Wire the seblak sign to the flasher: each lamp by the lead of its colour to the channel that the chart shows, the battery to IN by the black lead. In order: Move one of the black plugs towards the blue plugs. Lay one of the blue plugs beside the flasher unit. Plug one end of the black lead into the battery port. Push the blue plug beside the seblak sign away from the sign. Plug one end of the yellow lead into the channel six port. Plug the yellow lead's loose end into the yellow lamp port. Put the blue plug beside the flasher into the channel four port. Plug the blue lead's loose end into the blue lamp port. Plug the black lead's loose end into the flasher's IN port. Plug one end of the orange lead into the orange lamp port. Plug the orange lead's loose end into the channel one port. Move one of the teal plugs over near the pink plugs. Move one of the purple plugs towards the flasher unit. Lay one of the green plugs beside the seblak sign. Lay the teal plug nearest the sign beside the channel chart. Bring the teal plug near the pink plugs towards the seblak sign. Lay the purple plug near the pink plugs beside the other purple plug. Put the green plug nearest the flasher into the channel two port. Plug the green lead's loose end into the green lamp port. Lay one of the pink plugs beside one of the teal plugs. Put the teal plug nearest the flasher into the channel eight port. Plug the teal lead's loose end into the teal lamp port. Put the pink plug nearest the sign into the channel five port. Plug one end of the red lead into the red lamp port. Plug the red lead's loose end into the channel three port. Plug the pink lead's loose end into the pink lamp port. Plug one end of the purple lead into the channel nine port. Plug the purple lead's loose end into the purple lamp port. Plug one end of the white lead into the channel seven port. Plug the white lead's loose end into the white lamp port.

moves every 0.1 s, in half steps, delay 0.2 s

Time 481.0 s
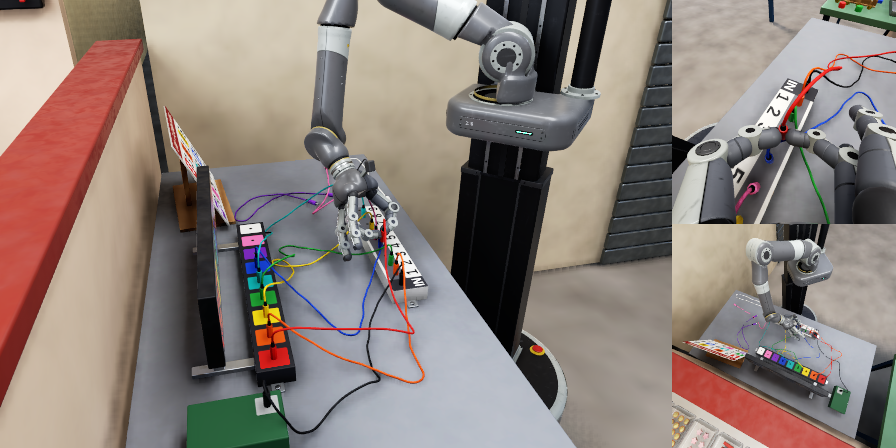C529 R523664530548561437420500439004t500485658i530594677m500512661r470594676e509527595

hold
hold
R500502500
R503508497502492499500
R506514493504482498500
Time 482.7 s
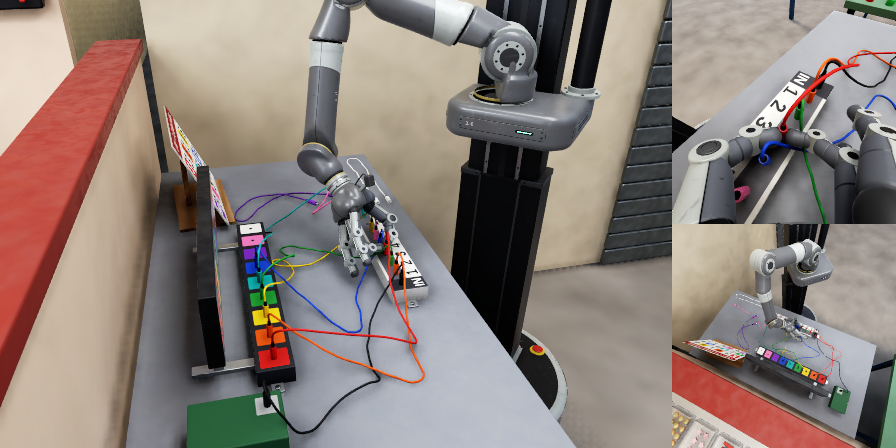C529 R525671528557561446430502429004t500485659i530594677m500512661r470593677e505534587

R499516503
R499520503i500501500
R501520502
R501516502
hold
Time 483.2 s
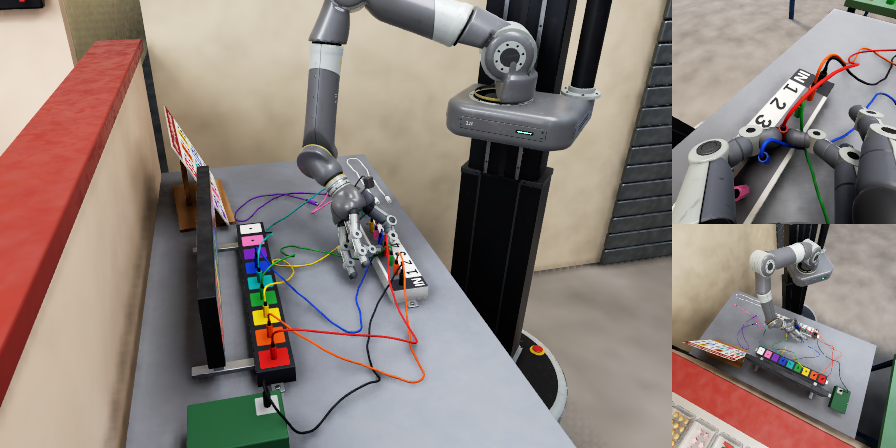C529 R525672528557561445430503429004t500485659i530594676m500512661r470594677e504536587

R501510502
R503508501
hold
hold
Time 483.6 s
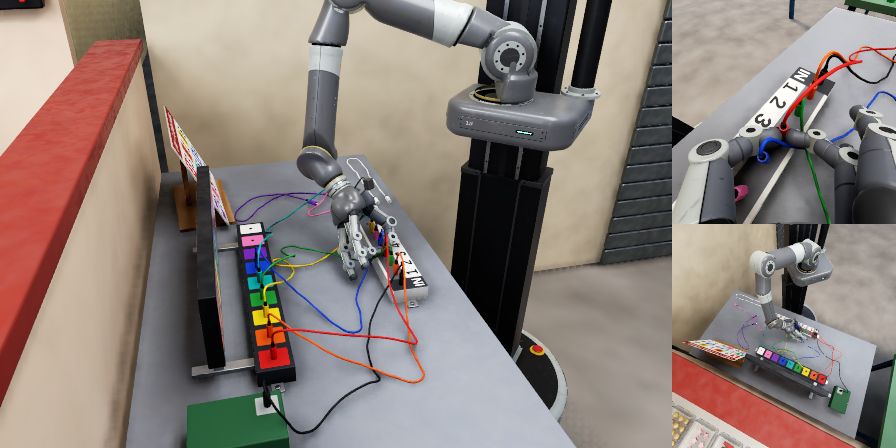C529 R525673528557562446430503429004t500485659i530594677m500512661r470594677e504536587

R500500500500500500500
hold
hold
hold
R500500500500500500500
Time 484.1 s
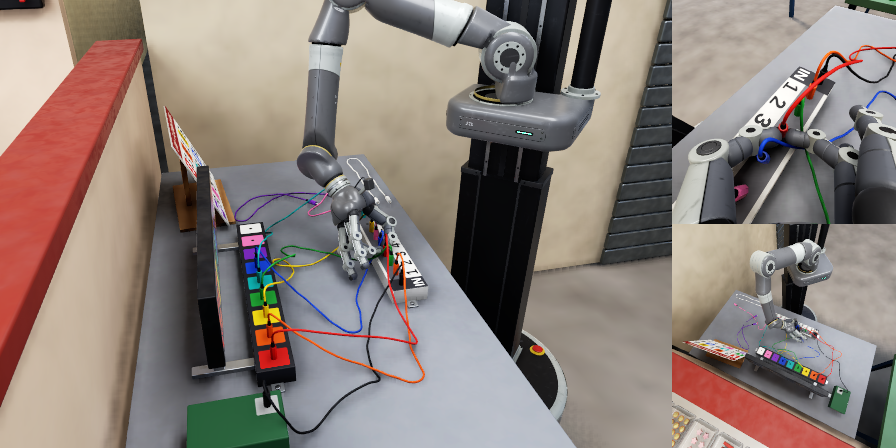C529 R524673528557562446429503429004t500485659i530594677m500512661r470594677e504535587

hold
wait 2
R500500500500500500500
hold
hold
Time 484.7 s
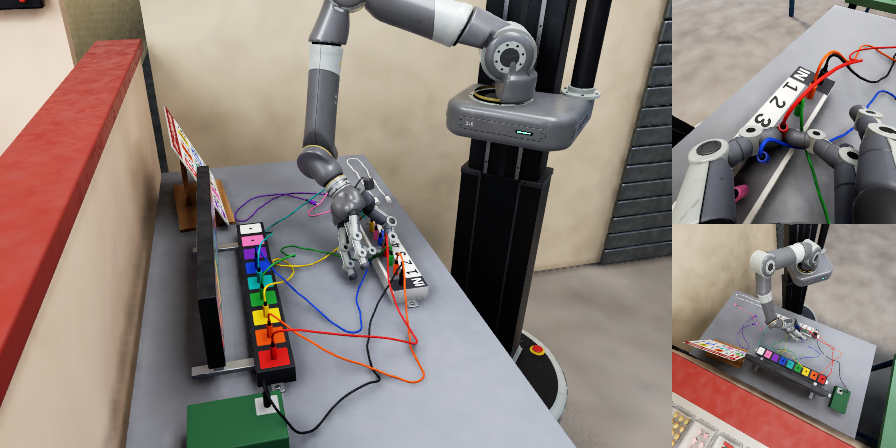C529 R524673528557563446429503429004t500485659i530594677m500512661r470594677e505535587

hold
Rt500521485r500501500
Rt500515489i500507497m500475482r500507497
Rt500503495i500517491m500493493r500517491
Rt500493499i500523486m500507498r500521487
Rt500491500i500519487m500510499r500519487
Rt500490501i500514490m500512500r500515489
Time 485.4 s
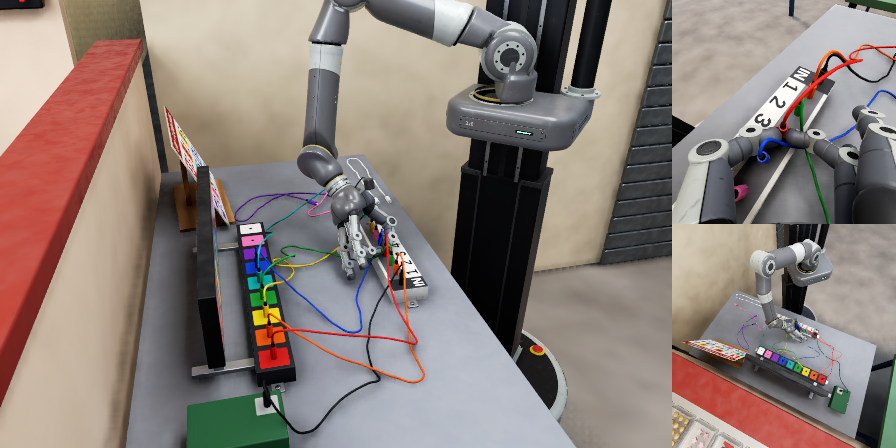C529 R524673528557563446429503429004t500484659i530605672m500512661r470604672e504535587

Rt500492500i500510492m500507501r500510492
Rt500494499m500502500r500507495
hold
hold
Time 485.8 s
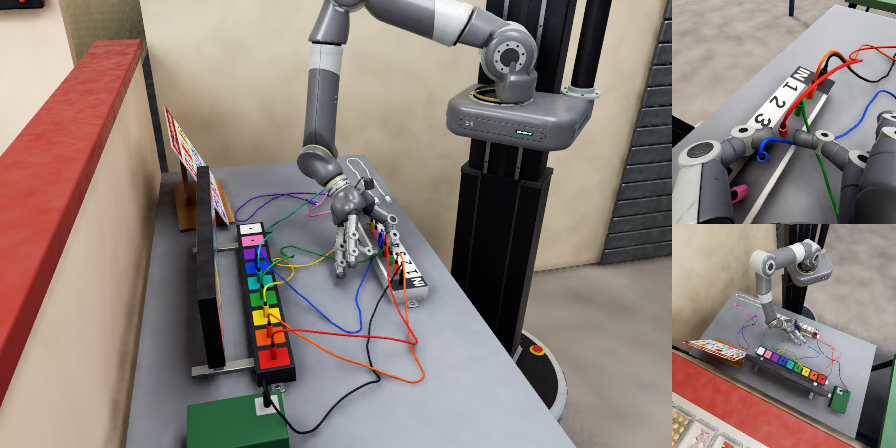C529 R524673528557563446429503429024t500475658i530623658m500522660r470622659e505535587

Rt500499500
R501502502t500501500
R503500501497500499500
R503484501t500502500
R502464499t500502501
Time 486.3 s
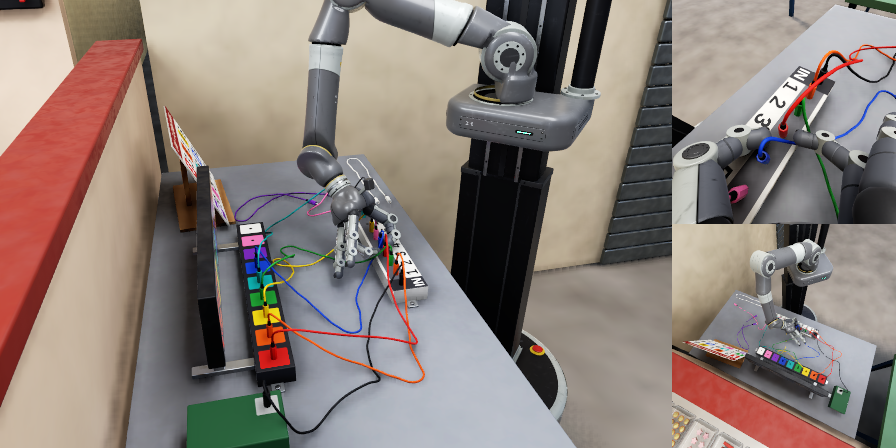C529 R525673529557562446429503429026t500473657i530625657m500522660r470625657e504535587

R500450500t500502501
R500440500
R500434500t500502500
R501430502t500501500
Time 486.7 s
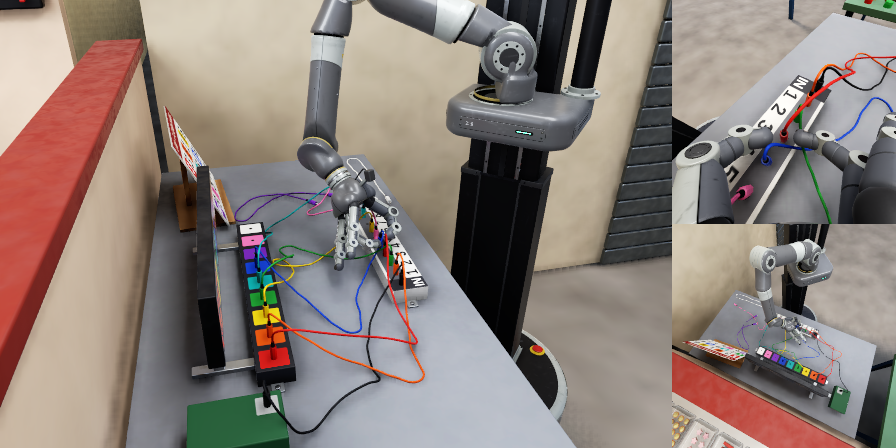C529 R525664529557562446429503429024t500475658i530625657m500522660r470625657e509526588

R498420510504502498500
R494410520508504499500
R485418546517512499500
R476436574530520498500
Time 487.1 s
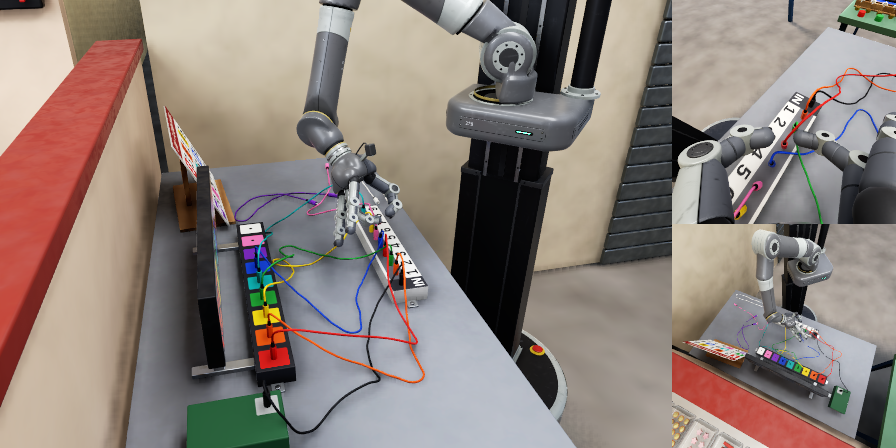C529 R524647530556563446428504431023t500476658i530625657m500522660r470625657e519509587

R466460601539526498500
R460480616543532498500
R459490624544538500500
R458496626545540504500
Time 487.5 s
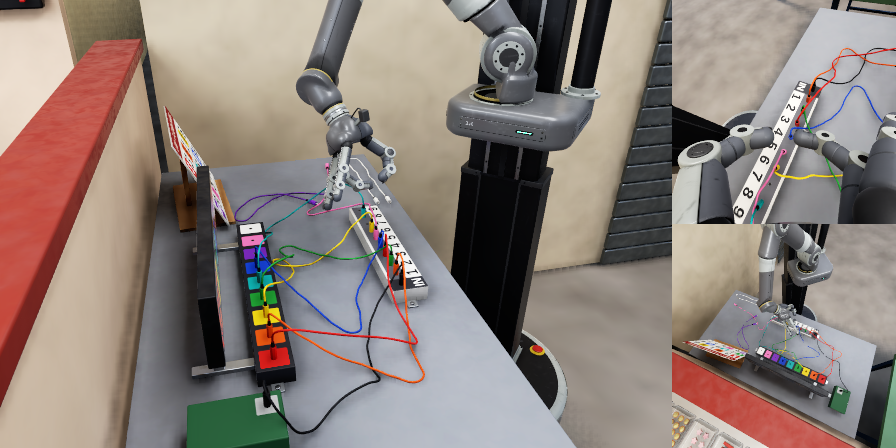C529 R518635548547576454417519447023t500476658i530625657m500522660r470625657e533495585

R458500626544542506500
R458500626543544507500
R458498626540544511500
R458500626539546513500
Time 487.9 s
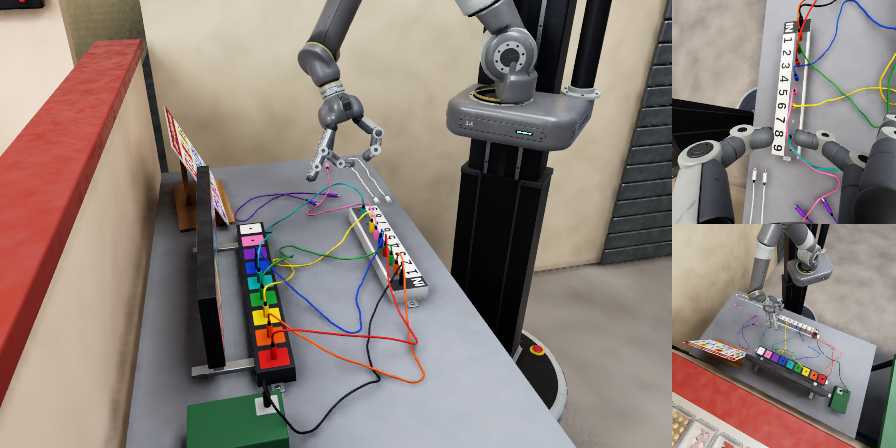C529 R509634576532589468405528484023t500476658i530625657m500522660r470625657e540489584

R458500626536548517500
R460500625534548518500
R464500615530544517500
R466500601525538517500
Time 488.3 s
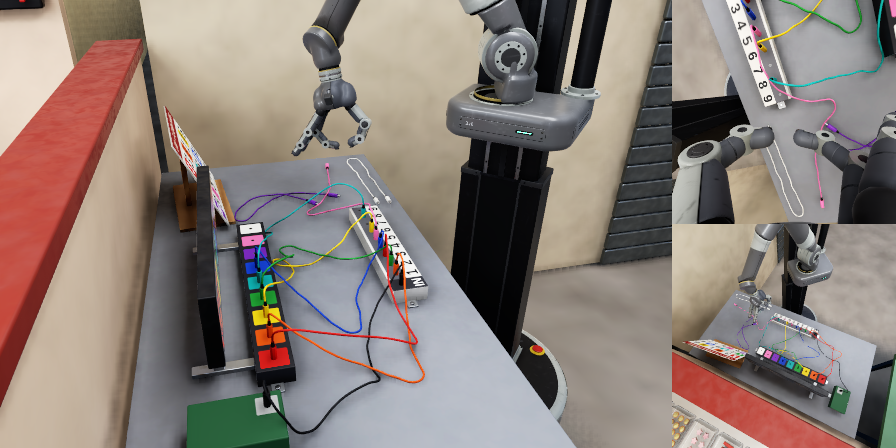C529 R499634605514598485405517526023t500476658i530625657m500522660r470625657e542488584

R475500572517528514500
R485502546510516509500
R493502523506508504500
R497500508503502503500
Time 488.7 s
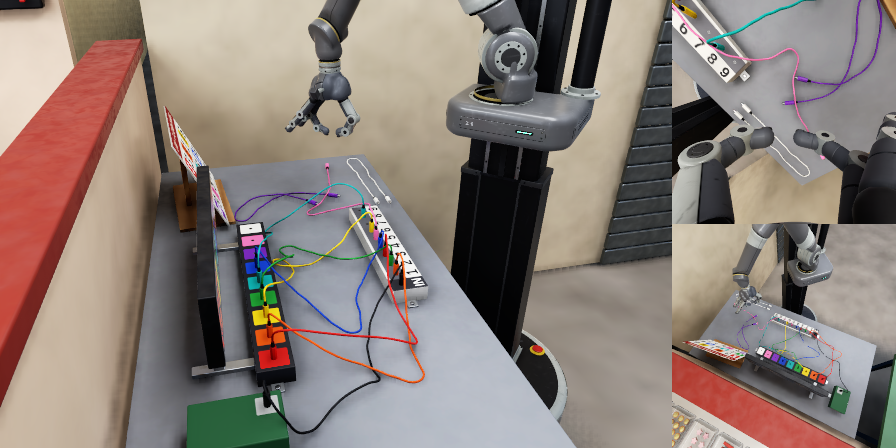C529 R493634624501600498414502551023t500476658i530625657m500522660r470625657e541489586

hold
hold
R499500512505496502500t500503500m500497501
R497500528512490501500t500502499i500499501m500497499
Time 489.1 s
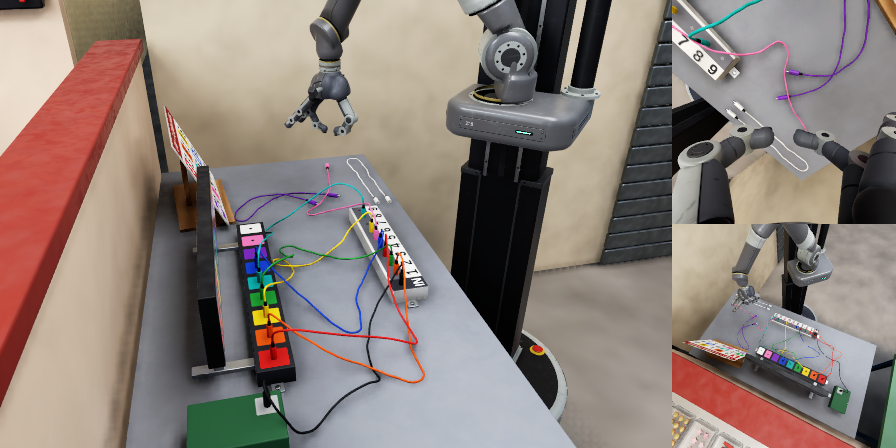C529 R492634626500600500415500553023t500476658i530625657m500522660r470625657e541489586

R496500550516478502500t500508496i500497503m500487494r500497503
R494502575521468504500t500502499i500499500m500496498r500499500
R492510600525462502500t500507497i500497502m500489495r500497503
R492520609531458501500t500499502i500502498m500505504r500502498
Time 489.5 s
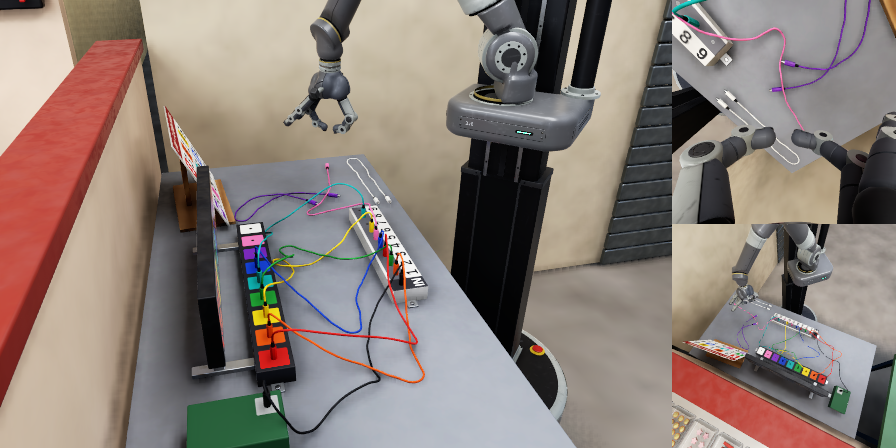C529 R492634634497600509409494541012t500480656i530623658m500515657r470624658e540489587

R491538598542462501500
R494552584552466503500t500497502
R495556562550472504500r500503497
R495556544544482505500
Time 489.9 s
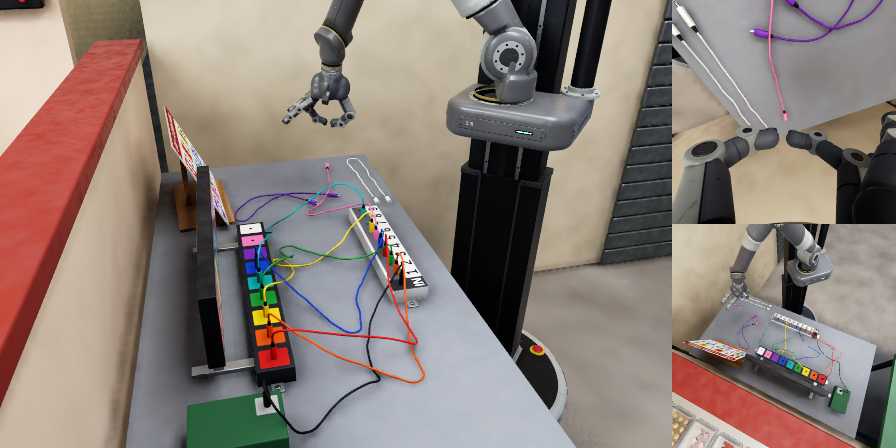C529 R490641657491594533401487510012t500481657i530624657m500516660r470622659e529498586

R497556532539488504500m500501500
R497544519528492503500e438590434
R500530504514496502500e469550470
R503516503e485524487
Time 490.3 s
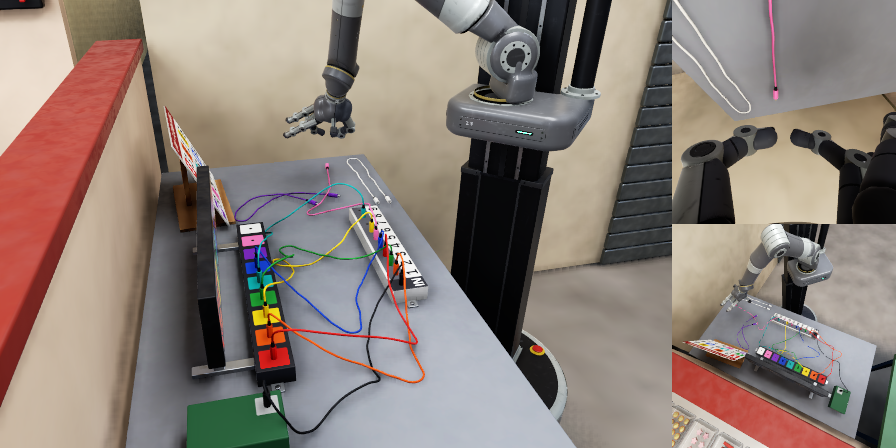C529 R489653667483580557401485492015t500479658i530625657m500518660r470622659e513517572

Re495510494
hold
R501500497
hold
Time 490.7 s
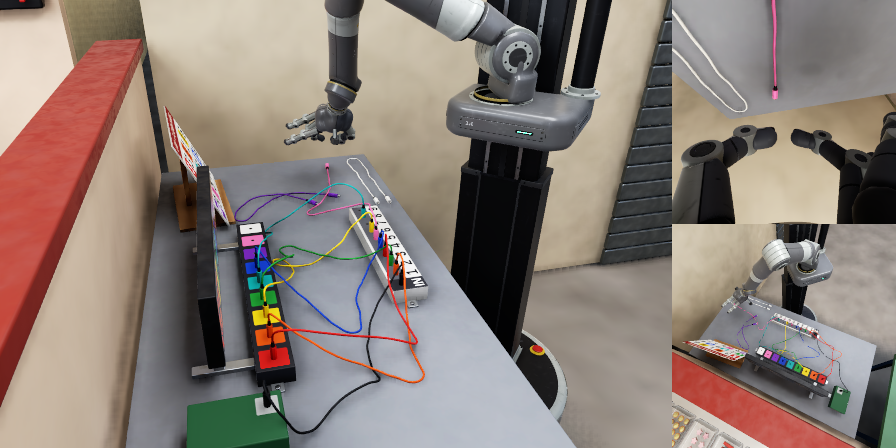C529 R489655668482578560402484491016t500479658i530625657m500519660r470622659e511520571

hold
R498524516500502500500
R499546531500504500500
R497556537497504499500
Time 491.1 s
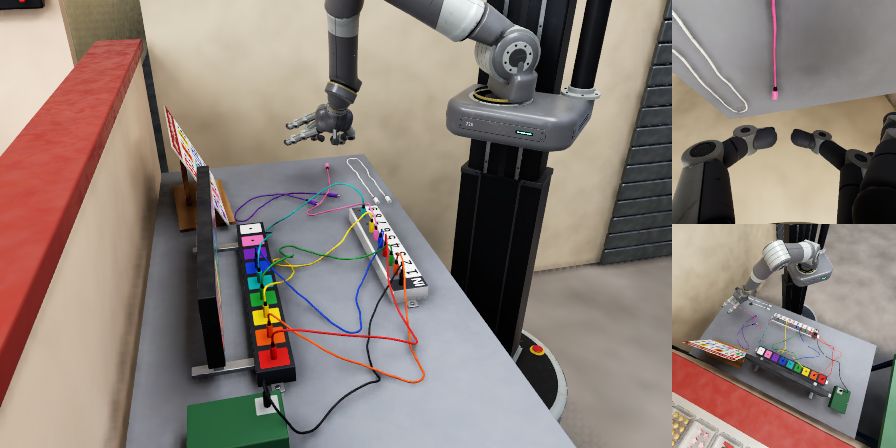C529 R489656668482578560402484491016t500479658i530625657m500519660r470622659e510522572

R498554534498504501500
R499552533500504500500
R499552531500504500500
R499554527
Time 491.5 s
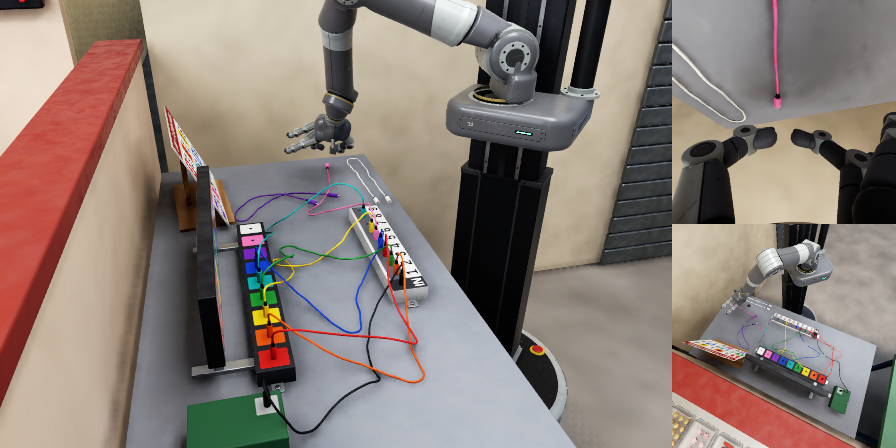C529 R488668676484578560401484495016t500479658i530625657m500519660r470622659e504534580

R499552518498502501500
R501538508
R501524502
R502514499
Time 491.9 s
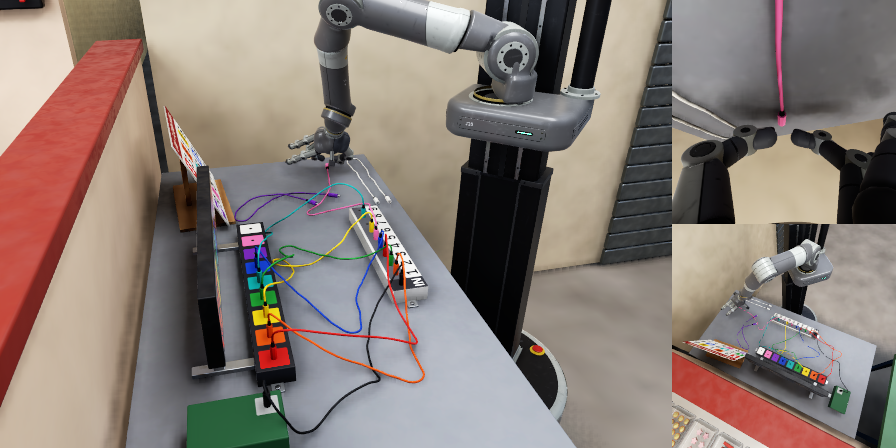C529 R488680681486579560401484497016t500479658i530625657m500519660r470622659e501544585

R502508499
R500504500
hold
hold
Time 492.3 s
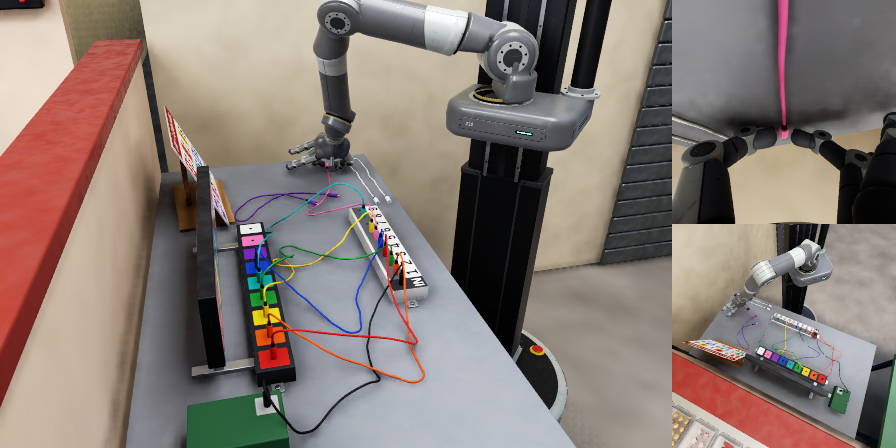C529 R488683681486579560401484497016t500479658i530625657m500519660r470622659e501546585

Rt500504500m500496500r500502498
Rt500505500m500495500
Rm500495500
Rt500504500m500495500r500503497
Rt500503500m500495500
Rt500503500m500495500
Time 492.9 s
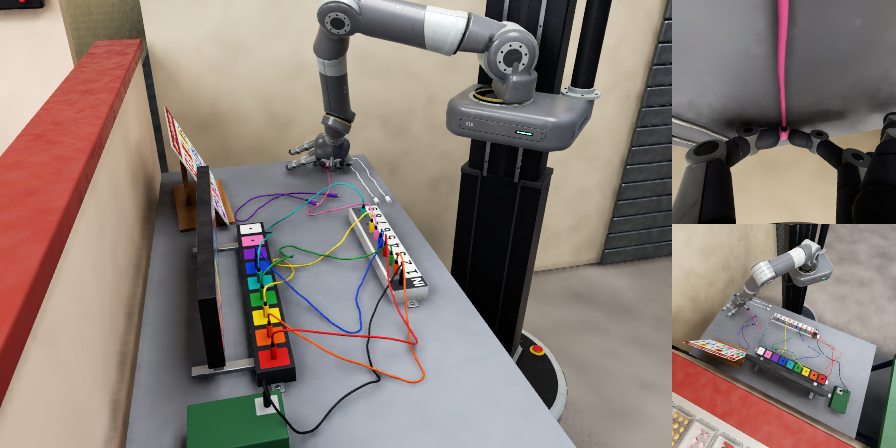C529 R488683681486579560401484497007t500484658i530625657m500514660r470621660e501546586

Rt500502498i500499501m500494496r500503497
Rt500509494i500494505m500483489r500500499
Rt500515489i500493506m500474481r500496503
Rt500513492i500493506m500479486r500492506
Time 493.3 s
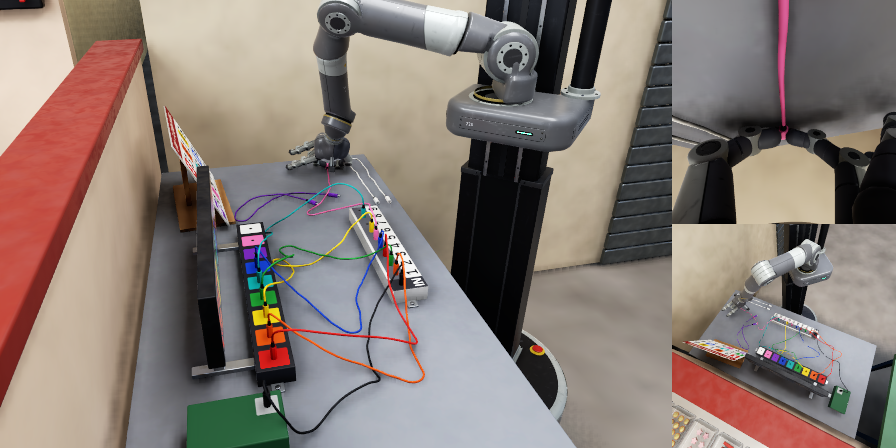C529 R488683681486579560401484497005t500484658i530624657m500512661r470621661e501546585

Rt500511494i500492506m500482489r500492506
Rt500509495i500492506m500484491r500495504
Ri500492506
Ri500492505
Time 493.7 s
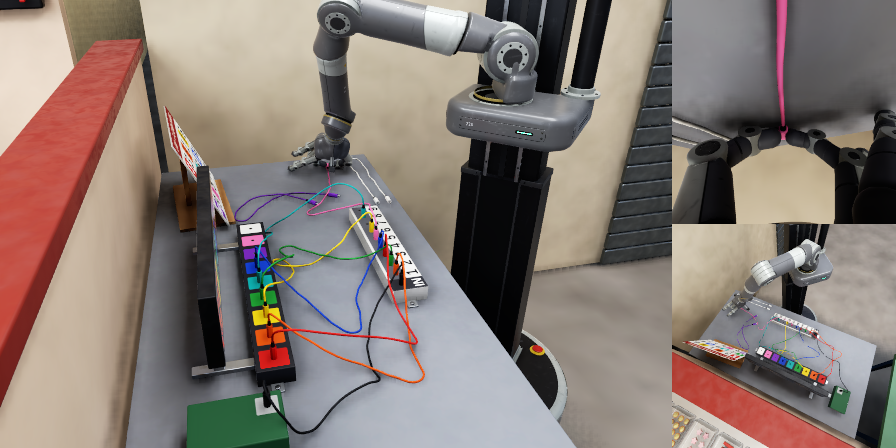C529 R488683681486579560401484497004t500484658i530615665m500512661r470608670e501546585

Rt500510494i500492505m500483490
Rt500512492i500492505m500480487
Rt500514491i500492505m500477485
Rt500516490i500492505m500475482
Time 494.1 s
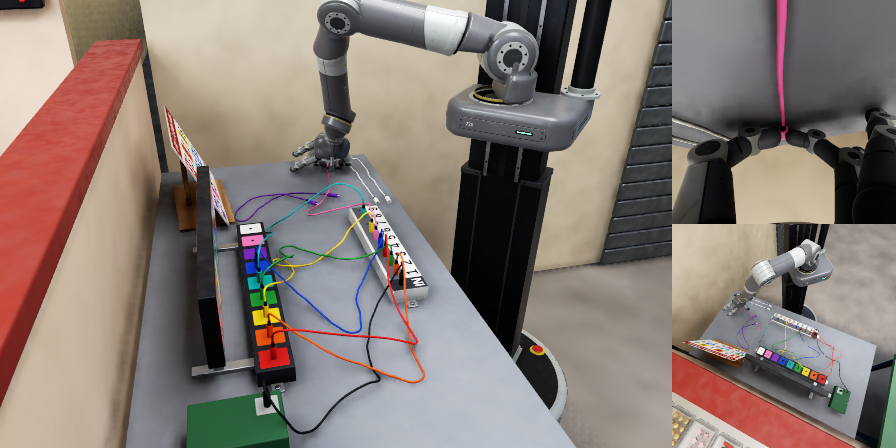C529 R488683681485579560401484497004t500484658i530609669m500512661r470608670e501545586

Rt500518488m500472479
Rt500519487m500470477r500499500
R502494499
R502480499r500498501
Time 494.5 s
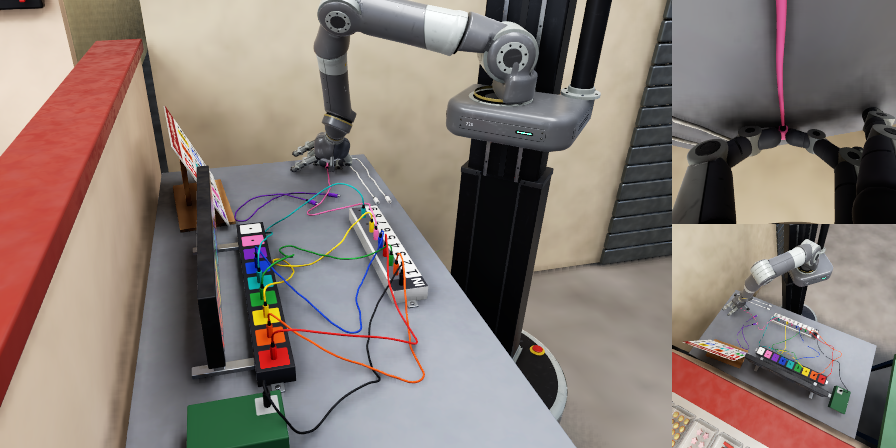C529 R488683681485579560402483497004t500484658i530607670m500512661r470608670e501545586

R500456496500496496500r500495503
R494434487501492493500t500517489i500496502m500474481r500493504
R491418469500482485500t500513491i500496502m500478485r500493504
R484406450498470477500t500514491m500477485r500496502
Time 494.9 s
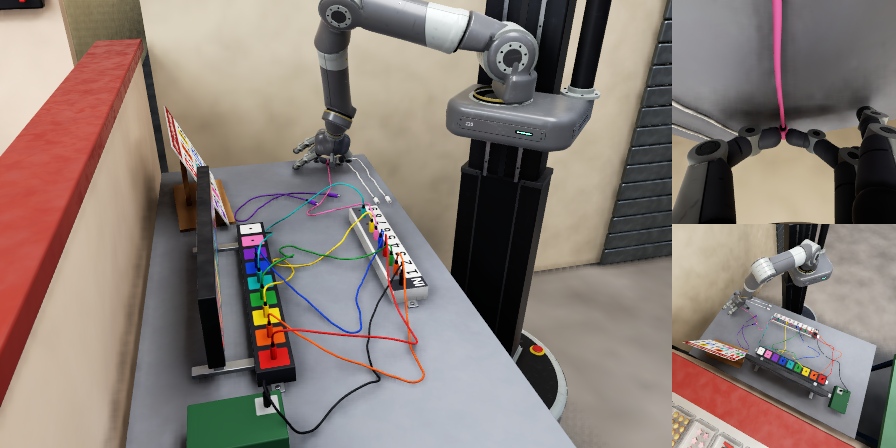C529 R488676680485579560401485495004t500484658i530602674m500512661r470604672e503537584

R478400431497456469500t500516489m500475482r500498501
R474402417496446462500t500518488m500472480
R472406407495440460500t500519487i500499500m500470477r500499500
R468412403495436460500
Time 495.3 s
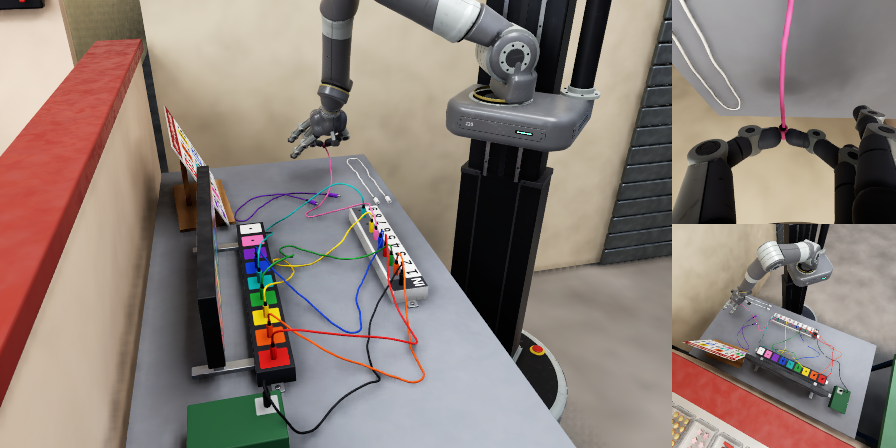C529 R484655668485583554405504468004t500484658i530598675m500512661r470599675e514514574

R468432405498436461500
R470456408500438465500t500519486i500498501r500498501
R469480406501438467500
R469494406501436469500
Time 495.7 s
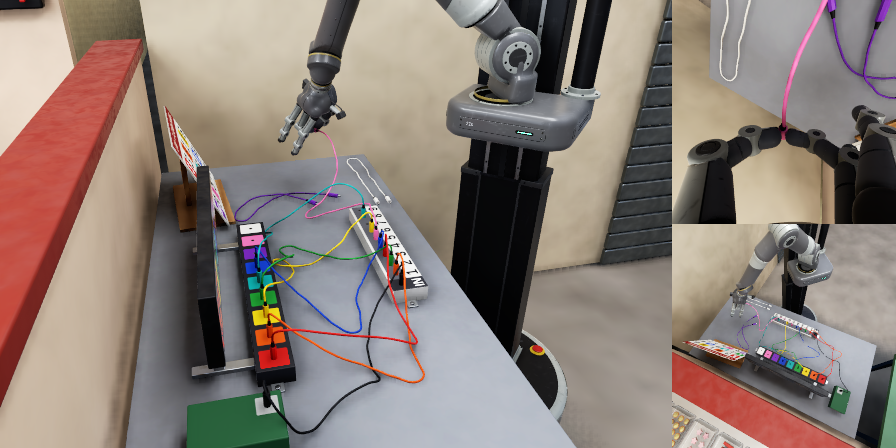C529 R478638646485588545436527428004t500485658i530597675m500512661r470598675e529498571

R469500406502436471500e510492487
R469500406505436472500e507496482
R471500406507436473500
R472500407510438474500
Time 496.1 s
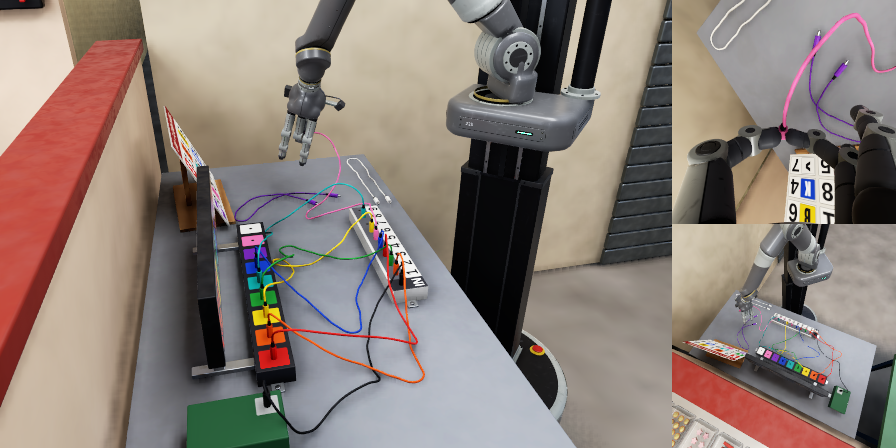C529 R471637625486591540486538409004t500485658i530595676m500512661r470596676e532495568

R471500406513438475500
R473502405515436476500
R473502405520436476500
R473500405522438475500
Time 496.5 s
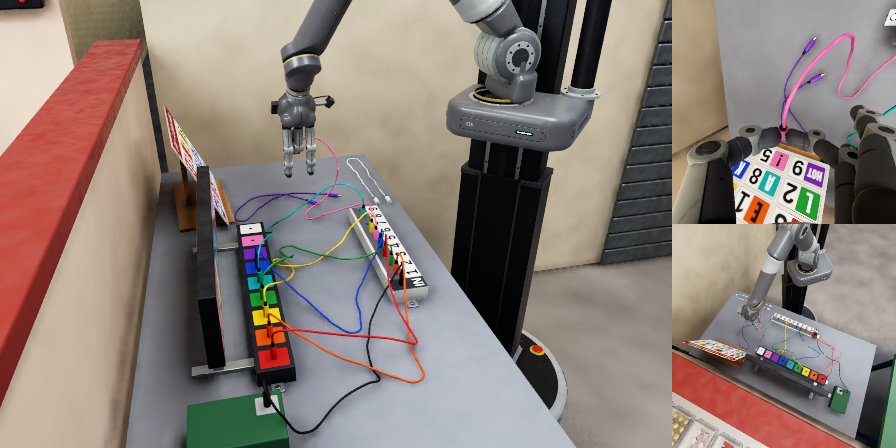C529 R464637604484590541539543419004t500485658i530595676m500512661r470596676e533496561

R473500405524440476500
R471502406529440476500
R471506401534440474500
R471510397538440472500
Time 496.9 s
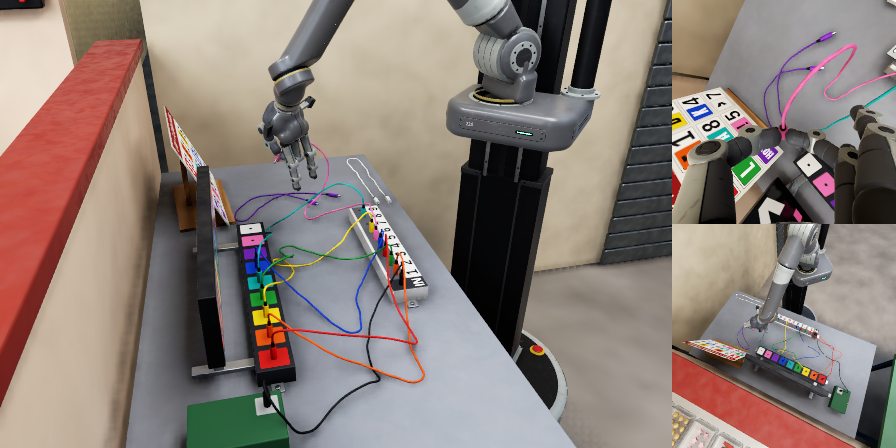C529 R458637584480586548579543456004t500485658i530595676m500512661r470596676e532500549

R471526401540442471500
R473544405542446470500
R473568411542452472500
R477586418539458474500
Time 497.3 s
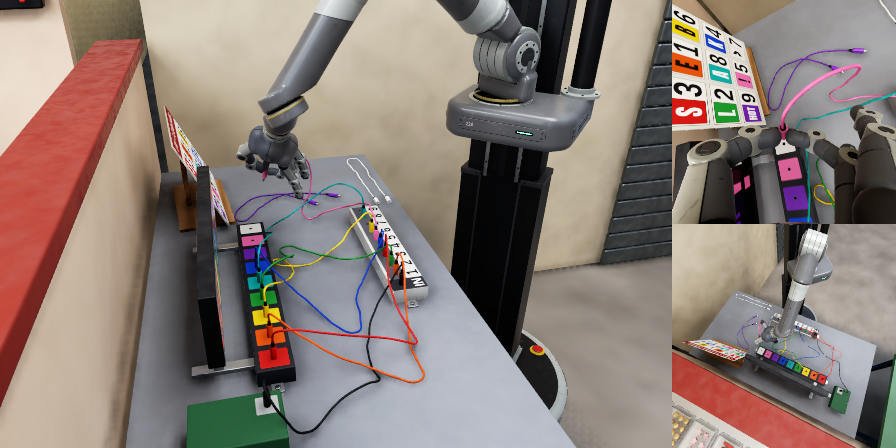C529 R451641562474575561596527508004t500485658i530595676m500512661r470596676e528513532

R484586439530468480500
R489574461521478488500
R494552481509490496500
R498532495502496499500t500518487i500499500m500471479r500499500
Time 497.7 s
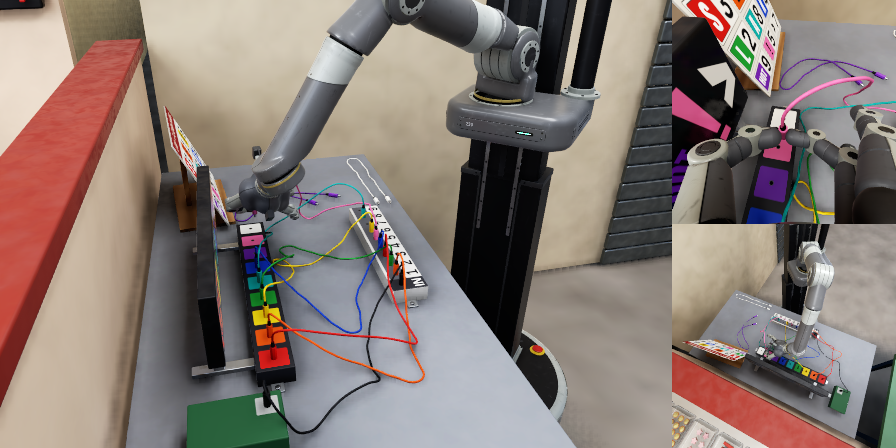C529 R447658546468563571592502539004t500485658i530595676m500512661r470596676e524537517

R500514500m500471478
Rt500516489i500498500m500475482r500498501
Rt500512492i500495502m500480487r500495502
Rt500509494m500485491
